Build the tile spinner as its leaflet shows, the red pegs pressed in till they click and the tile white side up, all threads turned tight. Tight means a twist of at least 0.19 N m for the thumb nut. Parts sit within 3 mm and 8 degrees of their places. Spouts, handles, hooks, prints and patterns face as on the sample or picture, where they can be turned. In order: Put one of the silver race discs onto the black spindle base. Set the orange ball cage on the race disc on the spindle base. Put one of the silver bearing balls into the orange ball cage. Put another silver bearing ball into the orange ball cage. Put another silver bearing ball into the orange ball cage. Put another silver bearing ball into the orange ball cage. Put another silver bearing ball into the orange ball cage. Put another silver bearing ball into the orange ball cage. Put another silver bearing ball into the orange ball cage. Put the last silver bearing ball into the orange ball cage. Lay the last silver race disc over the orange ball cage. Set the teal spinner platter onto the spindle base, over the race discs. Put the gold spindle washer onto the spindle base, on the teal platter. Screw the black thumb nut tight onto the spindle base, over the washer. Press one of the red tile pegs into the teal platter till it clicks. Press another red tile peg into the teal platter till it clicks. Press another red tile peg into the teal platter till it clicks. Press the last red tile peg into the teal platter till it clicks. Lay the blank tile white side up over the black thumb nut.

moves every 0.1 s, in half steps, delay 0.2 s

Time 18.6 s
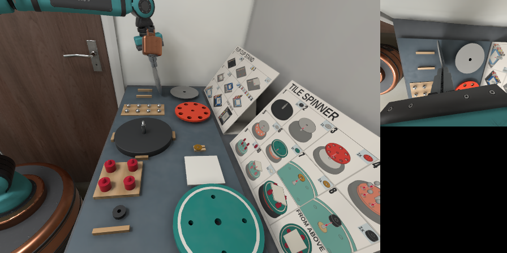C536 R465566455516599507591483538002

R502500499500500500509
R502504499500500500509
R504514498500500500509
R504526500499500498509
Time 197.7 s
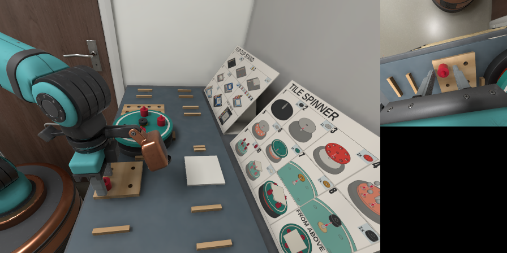C536 R457595316500600500487500599044

hold
R498496501500500500460
R498496501500500500460
R498498501500500500464
hold
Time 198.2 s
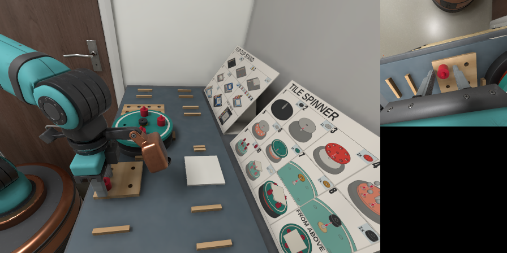C536 R457595316500600500487500599026

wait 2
R496494502
R496484502
R496468502
R498444501
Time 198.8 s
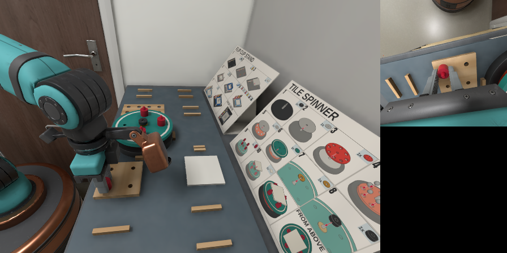C536 R457595316500600500487500599025

R498428505
R497420523
R496426550
R494442590
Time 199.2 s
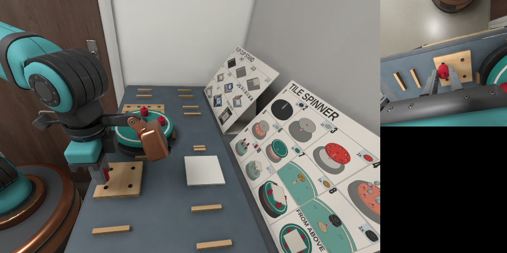C536 R457584317500600500487500599025

R493462623
R490480648
R491492654
R489502651
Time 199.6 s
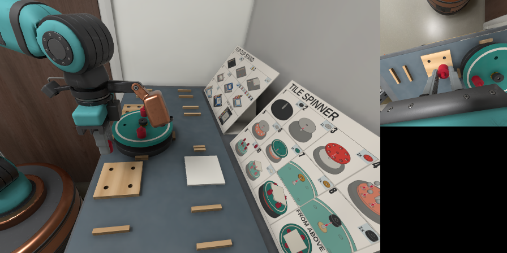C536 R456576336500600499487501599025

R491510639
R493518610
R495520579
R495518544
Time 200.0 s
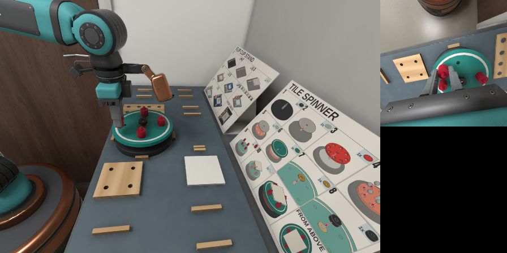C536 R455577360500600499486501599025

R496514521
hold
hold
hold
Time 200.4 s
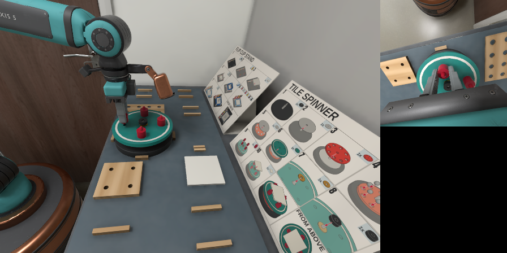C536 R455580366500600500487500599025

hold
R497500499
R497502499
R498508501
R498512501
R498518501
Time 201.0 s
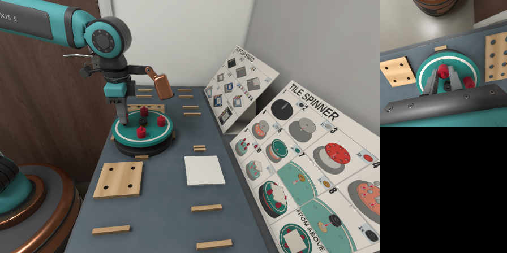C536 R455581366500600500487500599025

R498522501
R498530501
R498538501
R498540501
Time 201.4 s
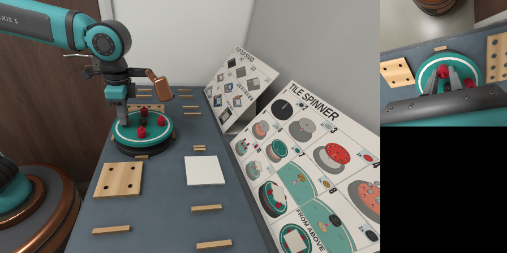C536 R455583366500600500487500599025

R498534501
R500526500
R500514500
R498504501
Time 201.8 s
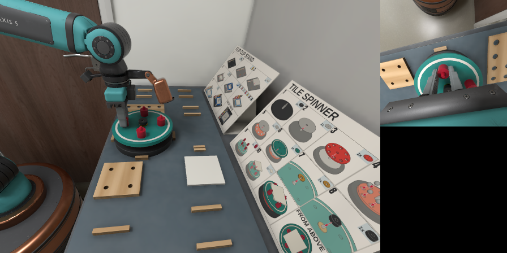C536 R455584366501600500487500599025

R497496499
hold
R497494499
hold
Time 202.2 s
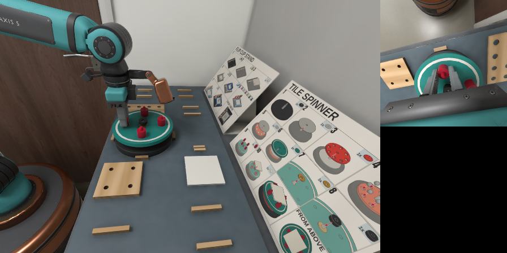C536 R455584366500600500487500599025

hold
hold
hold
R498496501499500498540
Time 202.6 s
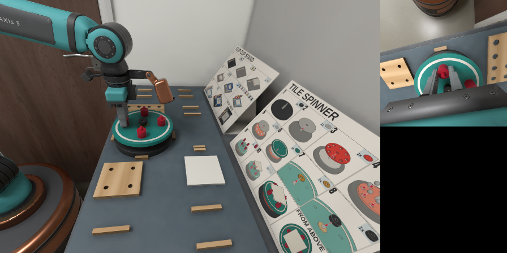C536 R455584366500600500487500599025

R498496501499500498540
R496498502500500500540
R496498502500500500540
R498498501500500500540
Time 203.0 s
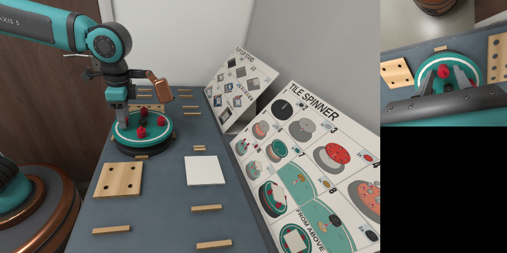C536 R455584366500600499487501599065

R498496501500500500524
hold
hold
R498496501
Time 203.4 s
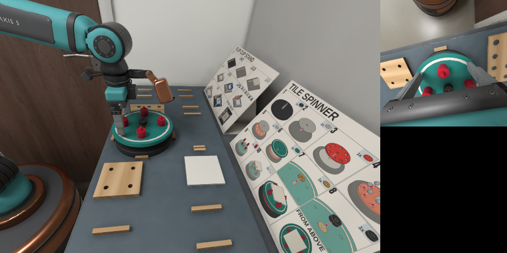C536 R455583366500600500487500599110

R498492501
R498482501
R498468501
R503452497
R514440492
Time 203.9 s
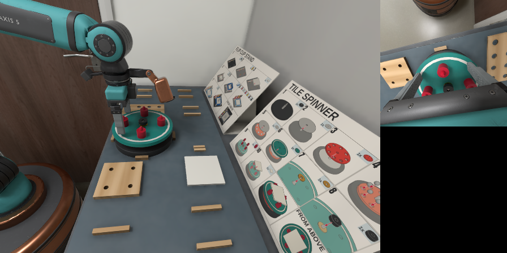C536 R455582366500600500487500599110

R538440477
R566448462500502500500
R596470445
R617492434
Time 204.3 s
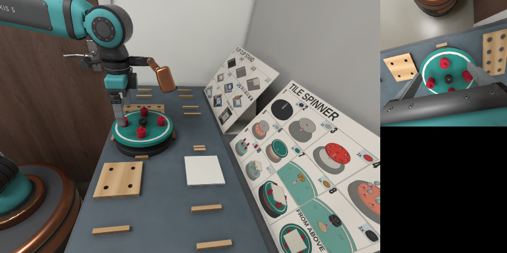C536 R459572364500600500487500599110

R628518429499502498500
R631538425
R626556428499502498500
R620570430500502500500
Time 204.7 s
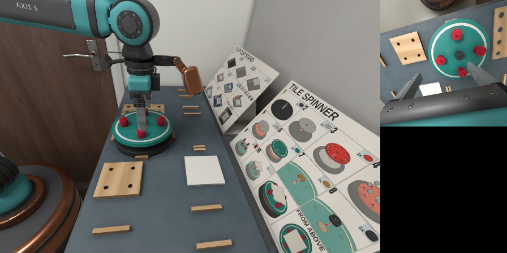C536 R480572352500600500488500599110

R611580439
R596582445499502498500
R574574459499502498500
R550554469
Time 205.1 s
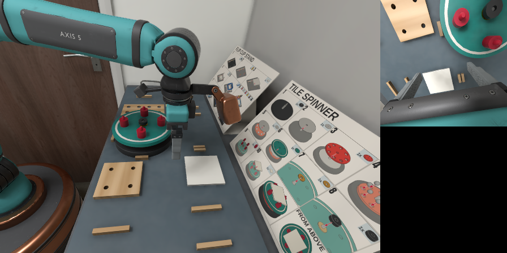C536 R501585340499600500489500599110

R528534484
hold
R502502499
hold
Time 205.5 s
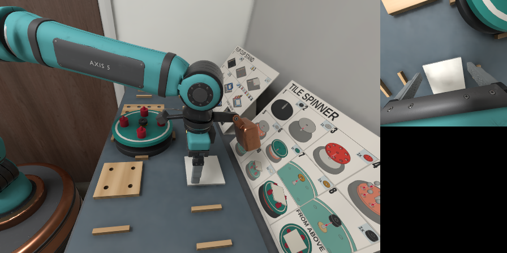C536 R510595334500600500490500599110

hold
R498502501
R498508501
R498516501499498498500
R496518502
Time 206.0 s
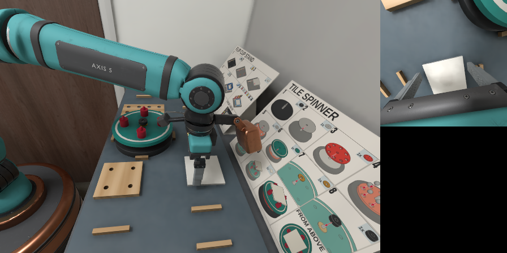C536 R511595334500600500490500599110

R496518502
R496514502
hold
hold
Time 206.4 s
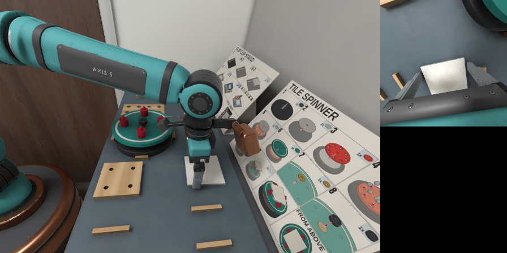C536 R511599334501600499489501599110

hold
R498496501500500500487
hold
hold
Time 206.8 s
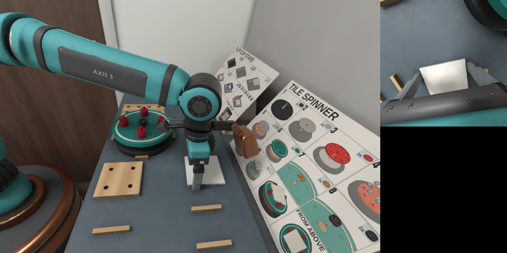C536 R511600334501600499489501599109

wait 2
R498494501
R498488501
R498472501
R496452500
R496428500
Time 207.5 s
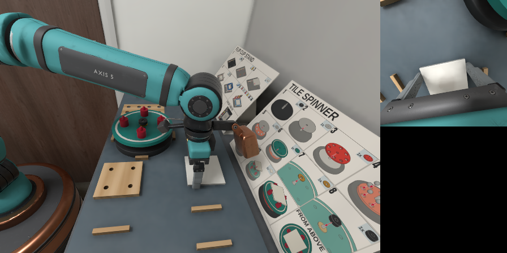C536 R511599334500600500489501599103

R496412502
R496404502
R492406506
R470414517
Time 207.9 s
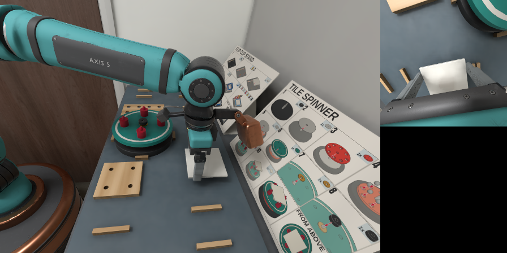C536 R511587334501600500489501599103

R445426535
R410446559
R384466575500498500500
R367484586
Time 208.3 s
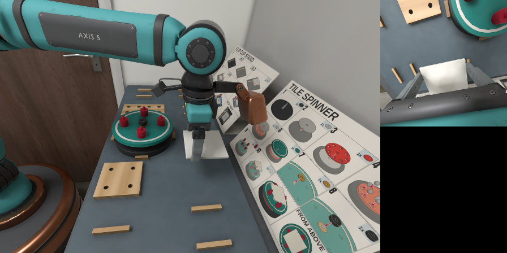C536 R505573338501600499489501599103

R362492589
R364498588501498502500
R370502583
R389510570
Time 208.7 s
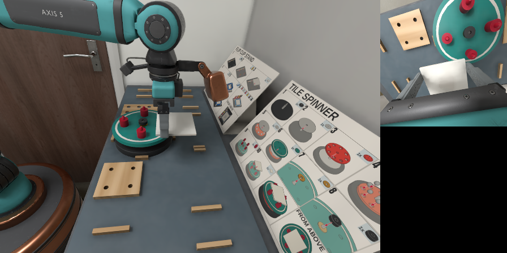C536 R483571353501600499488501599103

R413516555
R444518537
R469514520
R486506508
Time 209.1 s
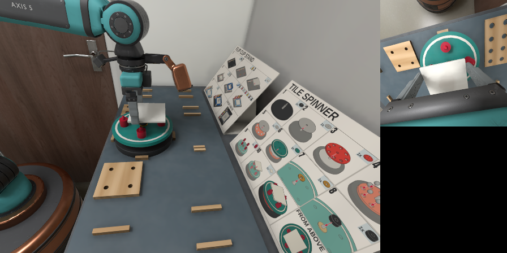C536 R464573365500600499487501599103

hold
hold
hold
R498502501
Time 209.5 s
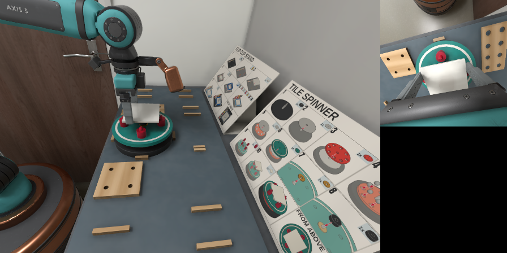C536 R462575367500600500487500599103

R498506501
R496512502
R496514502501498497500
R496514500
R497514499
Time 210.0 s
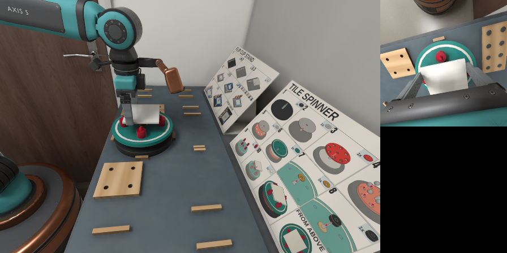C536 R462576367500600500487500599103

R498510501500500500500
R498510501
hold
hold
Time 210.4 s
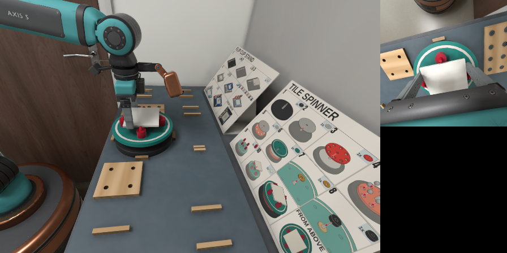C536 R462579367500600500487500599103

R496498502
hold
hold
hold
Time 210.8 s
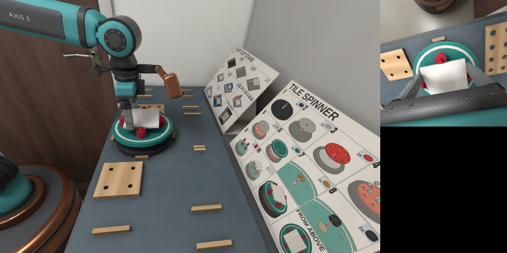C536 R461580367500600500487500599103

R498498501500500500510
hold
hold
hold
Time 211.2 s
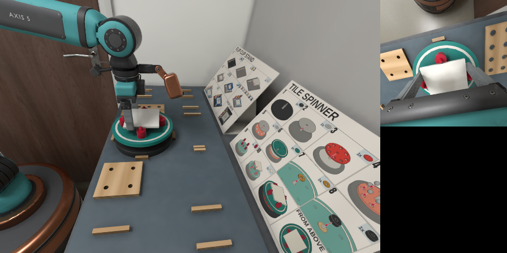C536 R462580367500600500487500599110

hold
R496496502
R496490502
R496482502
R497470499
R498456501
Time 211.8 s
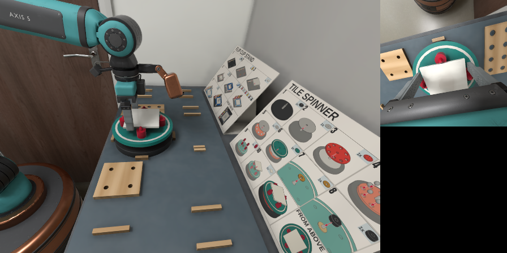C536 R461579367500600500487500599110

R494434501
R485412500
R472390497
R456372493
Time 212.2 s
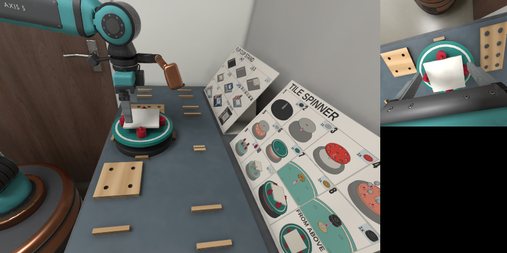C536 R461569367500600500487500599110

R445366494
R436366493
R443388494
R456416495
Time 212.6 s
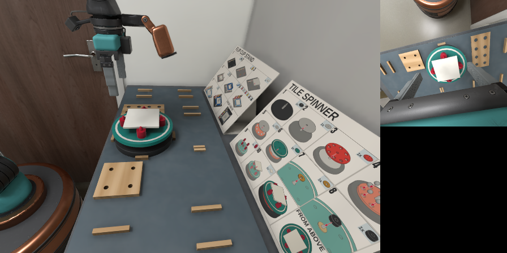C536 R452546366501600500487500599110

R473450499
R488476499
hold
hold
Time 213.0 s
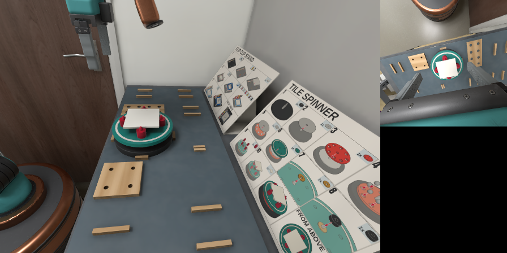C536 R447535365501600500487500599110

hold
R496498502
hold
hold
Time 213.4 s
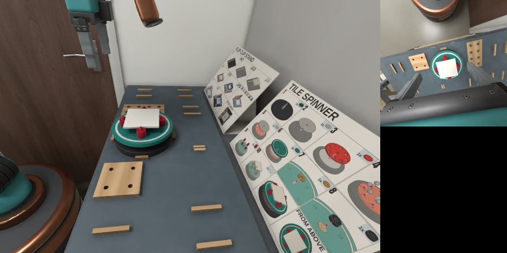C536 R447535365500600500487500599110

hold
hold
hold
hold
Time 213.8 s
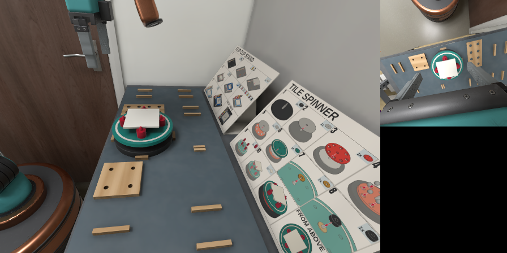C536 R447535365500600500487500599110

done
